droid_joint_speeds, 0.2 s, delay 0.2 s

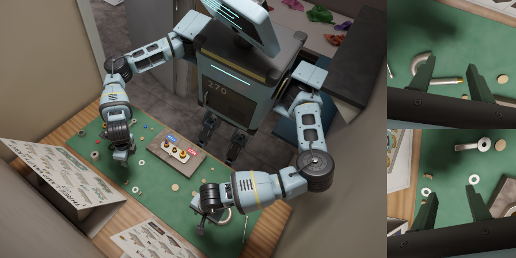R joints 86 37 -81 88 77 -88 113, 514 -210 140, 0 0 -100, -89 -46 0, 45. L joints 110 30 -118 85 99 -67 -125, 522 186 143, 0 0 -100, 4 -100 0, 50. Torso joints 498. Base. Camera 785 244 1058, -51 -29 -81, -57 82 7

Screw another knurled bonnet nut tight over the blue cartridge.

[-0.02, 0.30, -0.09, 0.17, 0.03, 0.12, -1.44, 0.59, 0.00, 0.00, 0.00, 0.00, 0.00, 0.00, 0.00, 0.55, 0.000, 0.000, 0.000, 0.00]
